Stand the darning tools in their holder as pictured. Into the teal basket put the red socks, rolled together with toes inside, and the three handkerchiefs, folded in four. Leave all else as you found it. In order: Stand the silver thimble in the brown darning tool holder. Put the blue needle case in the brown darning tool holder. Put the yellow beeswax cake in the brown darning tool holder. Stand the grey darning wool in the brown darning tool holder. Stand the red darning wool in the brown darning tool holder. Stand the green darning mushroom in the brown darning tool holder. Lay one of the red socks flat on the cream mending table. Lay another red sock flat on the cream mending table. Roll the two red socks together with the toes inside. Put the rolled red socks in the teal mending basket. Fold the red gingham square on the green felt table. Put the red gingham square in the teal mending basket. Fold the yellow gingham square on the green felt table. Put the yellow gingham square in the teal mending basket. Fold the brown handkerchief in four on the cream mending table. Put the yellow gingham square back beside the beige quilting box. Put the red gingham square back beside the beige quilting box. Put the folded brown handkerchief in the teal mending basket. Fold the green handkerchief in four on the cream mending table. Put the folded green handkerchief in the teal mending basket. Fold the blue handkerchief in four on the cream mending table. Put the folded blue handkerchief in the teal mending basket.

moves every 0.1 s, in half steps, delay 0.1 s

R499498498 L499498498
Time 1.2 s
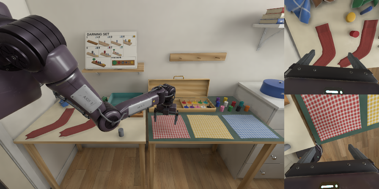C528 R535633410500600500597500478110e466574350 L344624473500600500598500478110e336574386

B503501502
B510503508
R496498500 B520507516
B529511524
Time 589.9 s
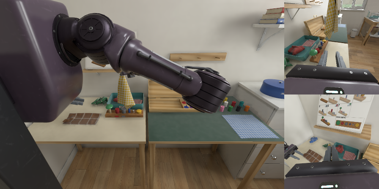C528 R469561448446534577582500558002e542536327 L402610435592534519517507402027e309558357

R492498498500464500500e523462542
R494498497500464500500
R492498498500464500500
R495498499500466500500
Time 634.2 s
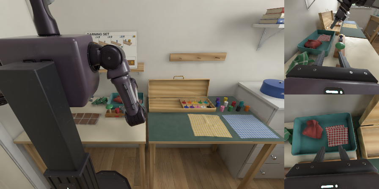C528 R470634498501585553600500499044e492600384 L397631483592534519518506402044e305580405

R506518526500500500496
R508538558500502500500
R511548570498502501500
R511550570496500500507
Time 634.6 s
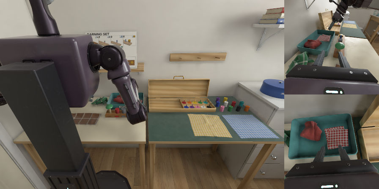C528 R471638504501585553600500499043e493599390 L397631483592534519518507402044e305580405

R509552567491500501500
R508554560485500502500
R505552553479504501500
R505548544475506501500
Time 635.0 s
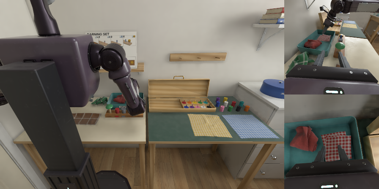C528 R474650519501589546600500498040e490599406 L398631483592534519518506402044e305580405

R504542530473506502500
R502536520473506502500
R501530509479504501500
R501522502487500501500
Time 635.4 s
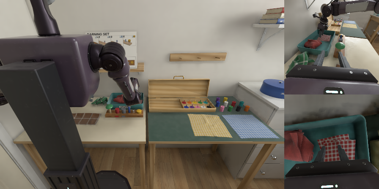C528 R475660527501596528600500494040e484594424 L398631483592534519518506402044e305580404

R501518497491500501500
R501512497
R501506497
hold
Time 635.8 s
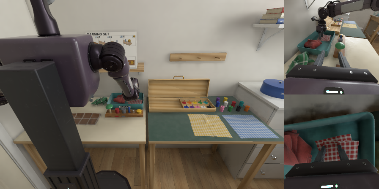C528 R475664528501598520600500493040e482591430 L398631483592534519518506402044e305580404

hold
hold
R501500497
hold
R501500497
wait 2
R501500497500500500490
R501500497500500500490
R501500497500500500490
hold
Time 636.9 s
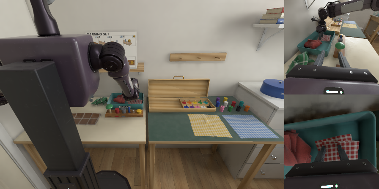C528 R475665528501598520600500493040e482591430 L398631483592534519518506402044e305580404

R501500497500500500490
R502500499500500500490
R502500499500500500492
hold
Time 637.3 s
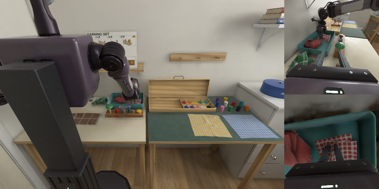C528 R475665528501598520600500493020e482591430 L398631483592534519518506402044e305580404

hold
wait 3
R501498497501500502504
R501496497
hold
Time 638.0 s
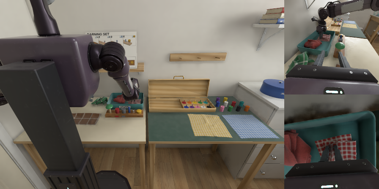C528 R475665528501598521600501493016e482591430 L398631483592534519518506402044e305580404

hold
R499498498502500499497
hold
R501498497500500500500
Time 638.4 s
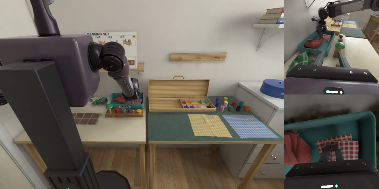C528 R474665528501598521600500493020e482592429 L398631483592534519518506402044e305580404

hold
hold
hold
R502498499500500500491
R501498497500500500491
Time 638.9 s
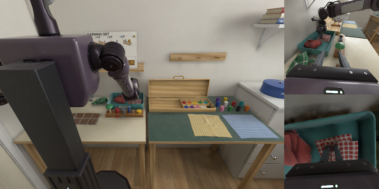C528 R474665528501598521600500493017e482592429 L398631483592534519518506402044e305580404

R501498497500500500495
hold
hold
hold
hold
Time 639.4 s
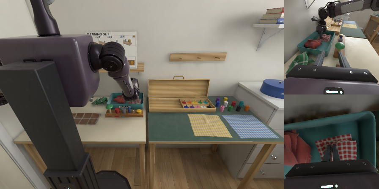C528 R475665528501598521600500493007e482592430 L398631483592534519518506402044e305580404

hold
hold
R501496497
hold
hold
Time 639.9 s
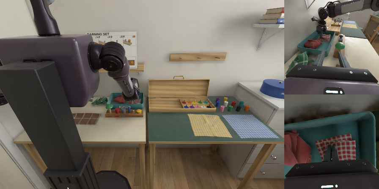C528 R475665528501598521600500493002e482592429 L398631483592534519518506402044e305580404

R501496497
hold
hold
R501488497504500500500
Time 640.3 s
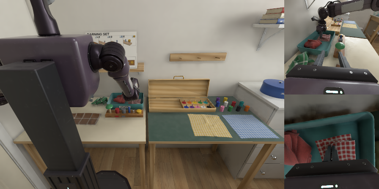C528 R475664528501598521600500493002e482592429 L398631483592534519518506402044e305580404

R501476497509500499500
R502466492518498499500
R503458489525496499500
R501452486530494499500
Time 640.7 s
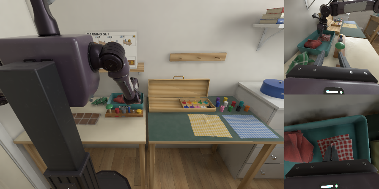C528 R475659527502595530600500494002e484594424 L398631483592534519518506402044e305580404

R498454485530492499500
R498472489518494499500
hold
hold
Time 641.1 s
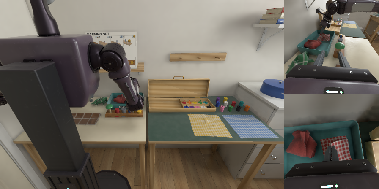C528 R474651525501589545600500498002e489598412 L398631483592534519518507402044e305580404

hold
hold
R501466483516500500500
R502436471532500500500
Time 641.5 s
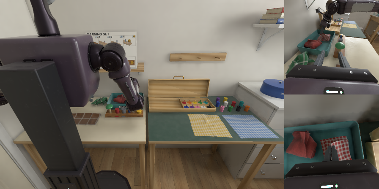C528 R474650525501589546600500498002e489598412 L398631483592534519518506402044e305580405

R498422462538500501500
R496420458538500501500
R492418456537500499500e562476428
R492418456534500499500e560470437
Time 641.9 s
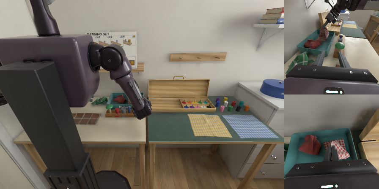C528 R474634516501573569600500498002e500597395 L398631483592534519518507402044e305580404

R493416453531500501500e552468442
R491416450528500500500
R490416448528500500500
R491416450525500499500
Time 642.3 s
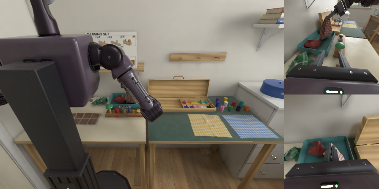C528 R472616506501556583600500499002e511590381 L398631483592534519518506402044e305580405

R492414456522500498500
R491414461521500499500
R493418472516500500500
R494422482513502499500
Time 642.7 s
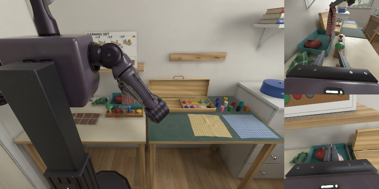C528 R470597497501542591600500499002e517584373 L398631483592534519518506402044e305580405

R496428489513502499500
R496438493512500500500
R498462497
R501486497
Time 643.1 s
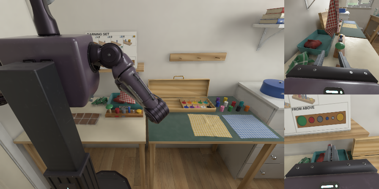C528 R469583495501534594600500499002e517584372 L398631483592534519518506402044e305580405

hold
hold
hold
R499496498e503496505 L501494497
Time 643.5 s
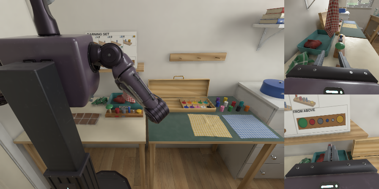C528 R469582495501534594600500498002e517584373 L398631483592534519518506402044e305580405

R499484498e503484505 L501482497e501486502
R501466497e500470504 L499468498e501470502
R500452496e500462504 L499454498e499460503
R500448496e499460505 L501448497e498456501
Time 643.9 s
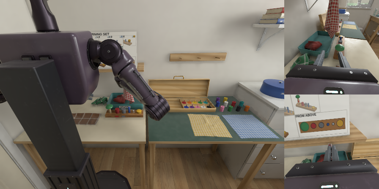C528 R469577495501534594600500498002e517580373 L398626483592534519518506402044e305576405

R501454497e500460504 L501452497e499458503
R501458497e499462503 L502456499e501460502
R499462498e499462503 L502460499e502462503
R499460498e499462503 L501460497e502462503
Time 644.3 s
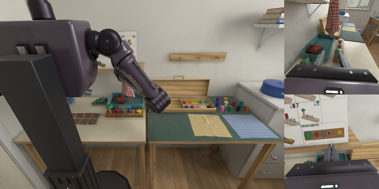C528 R469567495501534594600500498002e517571373 L398616483592534519518506402044e304567404

R501464497e498460501 L499464498e504462502
R501476497e498464497 L499476498e505470504
L501492497
hold
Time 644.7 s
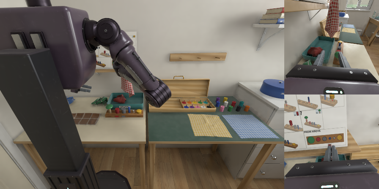C528 R468561495501534594600500499002e517563373 L398610483592534519518507402044e305559405

hold
hold
hold
hold
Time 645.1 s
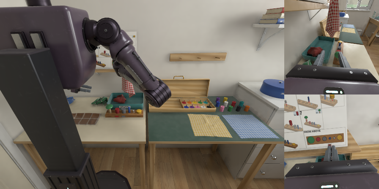C528 R468561495501534594600500498002e517563373 L398610483592534519518506402044e305558405

hold
hold
hold
hold
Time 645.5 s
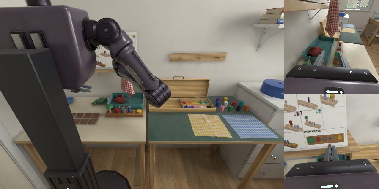C528 R468561495501534594600500498002e517563373 L398610483592534519518506402044e305558405

hold
hold
hold
hold
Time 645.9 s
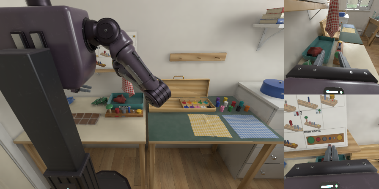C528 R468561495501534594600500498002e517563373 L398610483592534519518506402044e305558405

hold
hold
hold
hold
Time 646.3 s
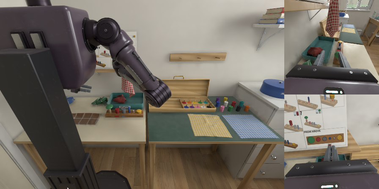C528 R468561495501534594600500498002e517563373 L398610483592534519518506402044e305558405

hold
hold
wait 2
B498500500
B490499500
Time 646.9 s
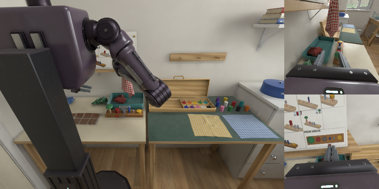C528 R468561495501534594600500498002e517563373 L398610483592534519518506402044e305558405

B477498500
B463497500
B451496499
B443495499
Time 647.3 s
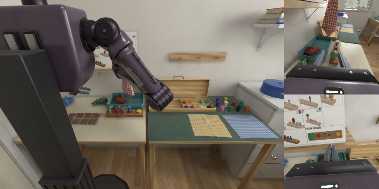C528 R469562485501535594600500499002e518562363 L398611472592534519518506402044e305558395

B441495500
B443495500
B448495499
B457496499
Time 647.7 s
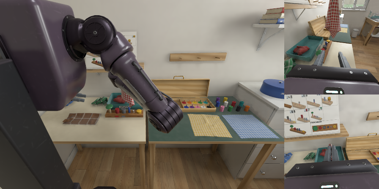C528 R471561457502534594600500498002e520562338 L401610445592534519518507402044e307558370

B470497500
B484499500
hold
hold
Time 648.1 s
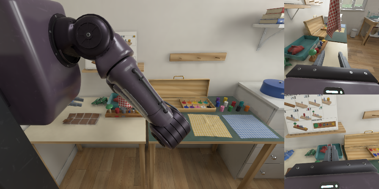C528 R473561445502534594600500498002e521563324 L402609433592534519518507402044e309559357

hold
hold
hold
hold
